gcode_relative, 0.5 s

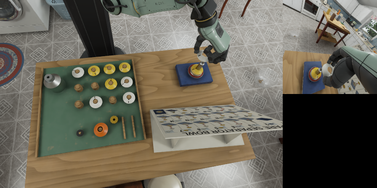R 497 520 194, -1 -1 -100, 61 79 -1, 49, tips 20 22 148, 31 90 149, 8 90 150, -13 51 67. Base. Camera 821 172 707, -34 11 -94, 15 99 6

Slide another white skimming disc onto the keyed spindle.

G91 G1 X-0.4 Y20.7 Z-50.9 A-0.2 B-0.2 C1.2 S34.3
